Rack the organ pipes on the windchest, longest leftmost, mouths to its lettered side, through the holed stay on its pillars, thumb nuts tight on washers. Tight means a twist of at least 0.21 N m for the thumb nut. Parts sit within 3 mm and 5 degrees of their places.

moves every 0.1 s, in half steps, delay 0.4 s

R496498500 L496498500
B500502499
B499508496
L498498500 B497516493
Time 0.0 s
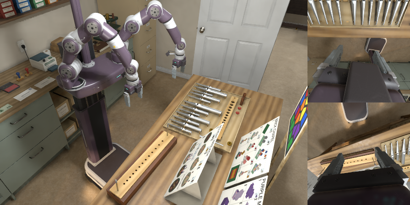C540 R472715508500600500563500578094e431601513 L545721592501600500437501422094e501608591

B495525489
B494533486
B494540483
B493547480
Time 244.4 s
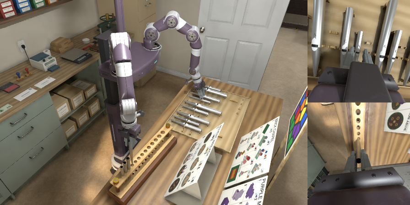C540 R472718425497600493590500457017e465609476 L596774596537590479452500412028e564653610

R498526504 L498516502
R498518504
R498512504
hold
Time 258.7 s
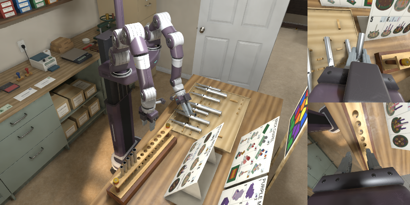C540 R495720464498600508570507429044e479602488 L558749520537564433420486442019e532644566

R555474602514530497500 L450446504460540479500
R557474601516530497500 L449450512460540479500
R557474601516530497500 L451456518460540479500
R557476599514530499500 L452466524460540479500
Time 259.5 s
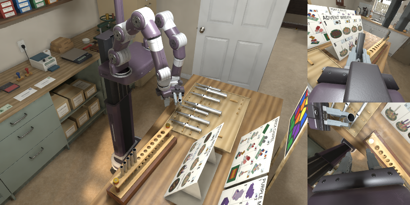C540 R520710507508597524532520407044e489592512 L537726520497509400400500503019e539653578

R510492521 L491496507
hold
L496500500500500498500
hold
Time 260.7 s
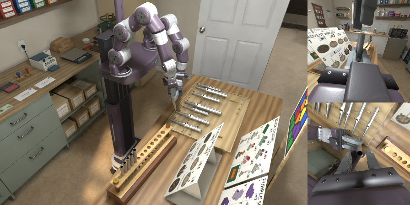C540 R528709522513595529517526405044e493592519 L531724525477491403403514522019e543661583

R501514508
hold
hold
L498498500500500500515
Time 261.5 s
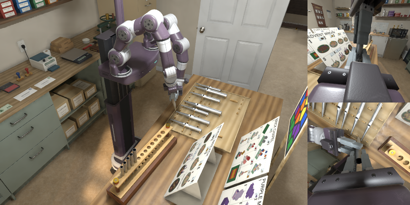C540 R529719525512595529517527405020e499599519 L531724525477491403403514522019e543661583

L502500518
L507502536
L515506561500500502500
R496496500 L527512580504496504500
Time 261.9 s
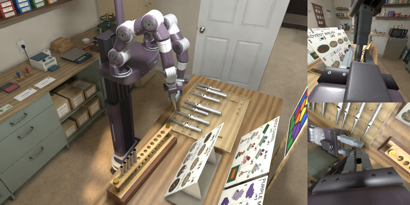C540 R530719525512595529517527405020e499599519 L531724525477491403403514522034e543661583

R485492491498496500500 L548522586513486507500
R472488478496490498500 L567530581521478512500
R452480456494482499500 L575536578525474516500
R434472437490476501500 L577540576527472516496
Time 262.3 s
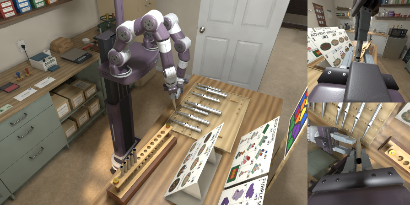C540 R529719525512595529517527405020e499599519 L534725536478492403403512520034e549662593

R425470420488470503500 L579540575529470516500
R424472412486468503500 L579540575529470516500
R428474408484466503500 L581540577529470516500
R433476403482464504500 L581542577529470516500
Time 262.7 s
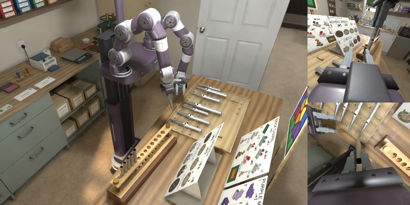C540 R523716519511596527526524406020e495596516 L547732551493505400400502507034e555661607

R437480401484464503500 L579542579532470517500
R441482397484464503500 L579540581532470517500
R443486395484464503500 L579540581529470516500
R447488392484464503500 L577540582529470516500e500484528
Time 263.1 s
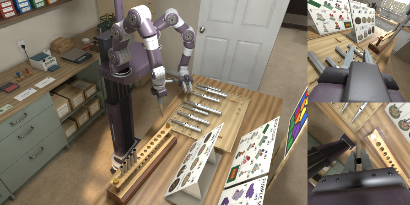C540 R506709498504598519550515415020e482590509 L566741569515527405402490482030e559657625

R450490390484466503500 L577540584531468515500e502484522
R452494388484468501500e482512459 L580540585531468515500e504486518
R454498388484468501500e484516455 L576540586532470517500
R458500389486470501500e484522453 L576538586532470517500
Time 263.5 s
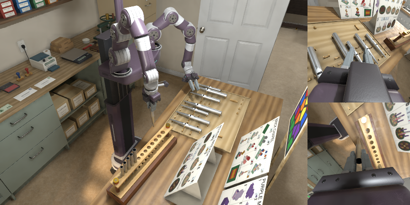C540 R495706477500599510570508429020e475590502 L582750586529548417410485460030e560654634

R461504395486474503500e484528455 L576538586532468517500
R465504403488478501500e486528459 L576538588529468516500
R474504426490482501500e489524467 L574538588529470516500
R484502451492488501500e494516478 L572536588531470515500
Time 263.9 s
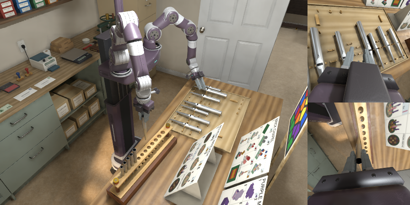C540 R486706454498600501584502446020e471594493 L598758603537567436422485439030e561652637

R490500477e499508488 L570532584529470516500
R495498492498498500500 L565530577527472514500
L549522558521480510500
L532512539514486505500
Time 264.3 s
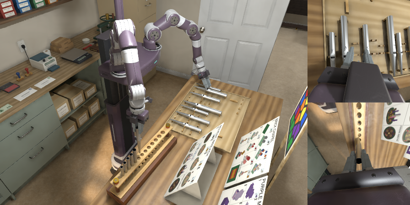C540 R481707439497600495590500457020e469598487 L612766619539581456436490424030e564654639

R498498500 L516504521508492501500
hold
hold
R498498500
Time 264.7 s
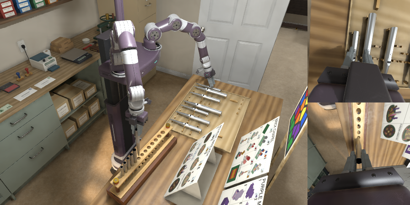C540 R481707437497600494591500458020e468599486 L624772633537590477450498413030e571658640

hold
hold
hold
R498498500 L498498498
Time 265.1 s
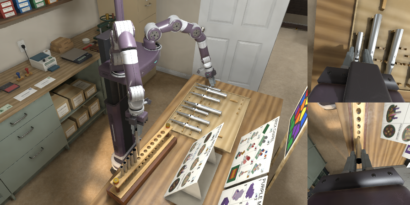C540 R480707437497600494591500458020e468599486 L625772634537590479452500412030e571659639

hold
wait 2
R496516500 L500516502
R496536498 L500532502
R498560498 L500540502
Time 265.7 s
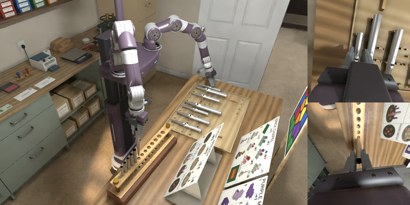C540 R481707437497600494591500458020e468599486 L625772634537590479452500412030e571659639

R498574500 L500540500502500500500
R498576500 L498534500
R496568500 L498524500
R496550502 L498512502
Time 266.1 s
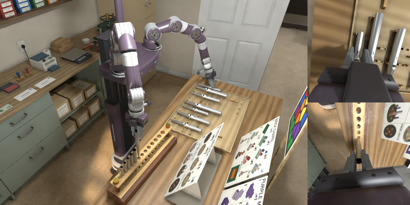C540 R480712436497600494591500458020e469603482 L625777634537590479452499412030e572664639

R496534504
R498522502
R498516502
R498510502
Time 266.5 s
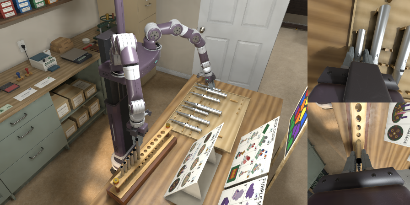C540 R480728436497600494591500458020e471612476 L625783634537591480452500413030e571670639

R498504502500500500500
hold
hold
R498500502
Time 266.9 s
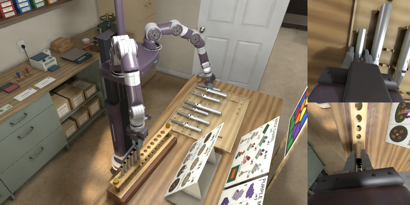C540 R480733436497600493591500458020e472615474 L625784634537591480452500412030e571670639

R498504502500500500517 L498498500500500500483
hold
hold
hold
R498496500 L498496500
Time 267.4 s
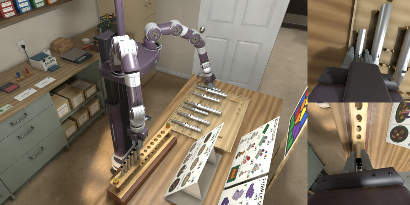C540 R480733436497600493591500458020e472616474 L625784634537591480452500412030e571670639

R498484500 L498482500
R500468504500502500500 L496464498498500500500
R510454525504508500500 L486446483496504498500
R522448548506516499500 L475434462492510495500
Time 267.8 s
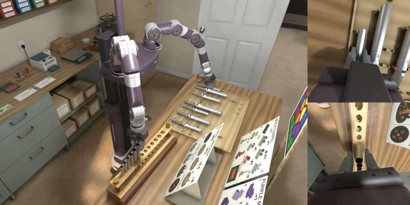C540 R480734436497600493591500458037e472616474 L625784634537591480452500412021e571670639

R534456571510522499500 L462436435485516491500
R544468587512528499509 L453446416479520492500
R550476594514532499500 L448452408477522490500
R550476596514532497500 L444450406477524488500
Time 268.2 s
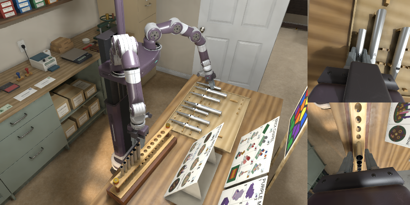C540 R481728438497600494590500456037e472611477 L625777632538590479451500413021e571664638

R550476596514530497500 L442450407477524488500
R548476596514530497500 L440452407475524488500e474480476
R548476596514532499500 L438452407475524488500
R550476596516532499500 L436452409475526488500
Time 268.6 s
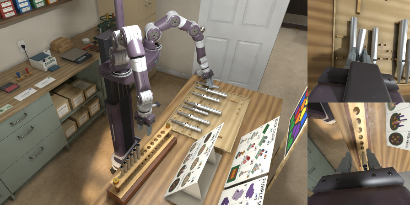C540 R490721454497600501580503440046e477603486 L616765617540584464440494420021e567653634

R552476596516532497500 L434452411475526488500
R552474596514532497500 L432452412475526488500
R550474596514532497500 L430452414475526486500
R550474594514530497500 L426454416473526486500
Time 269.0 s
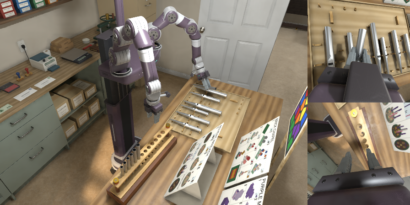C540 R502715476499599511562509422046e484596498 L603754596539572443426488434021e561646627

R550476594516530497500 L425454416473526486500
R550474594516532497500 L423454416473528486500
R548476588514530497500 L421456419473528486500
R543478579512526497500 L417458421471530486500
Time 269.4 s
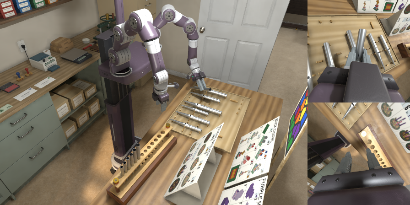C540 R512711493504598518546514412046e486593506 L591746580534560427416485448021e558644622

R531484560510520497500 L415458423471530484500
R521488538508514497500 L413460423471530484500
R510492519 L411464423469530485500
L409466426469532485500
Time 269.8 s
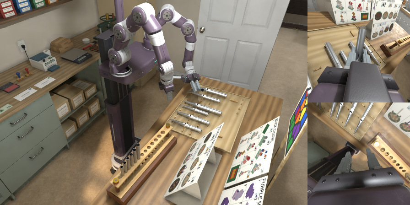C540 R523706512509596525526522406046e489589516 L576737563524543413406486468021e555644615

L407470428468532483500
L406474430468532483500
L408480436469532485500
L417484445471530484500
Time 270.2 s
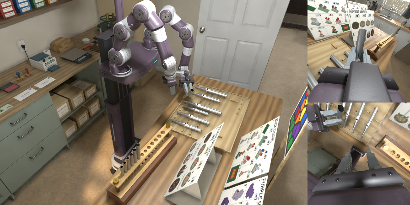C540 R528704521513595528516526405046e489588520 L558730547508522403401493490021e552648604

L436490459477524488500
L458494474485516493500
L479498488494508497500
L492498499
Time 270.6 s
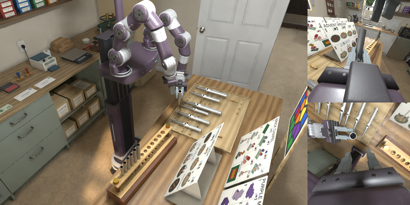C540 R528704521513595528516526405046e489588520 L540725532487501401401505513021e546656591

hold
L498498502500500500504
R498500502
R498514504500502502500
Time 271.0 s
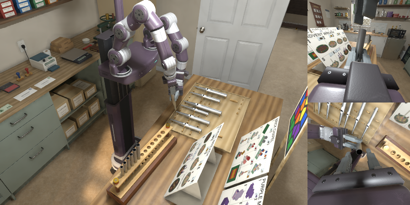C540 R528704521513595529516526405046e489588520 L531723525475491404404513524021e542661585

R497528508
R499540512
R501544516502500502500
R503540516
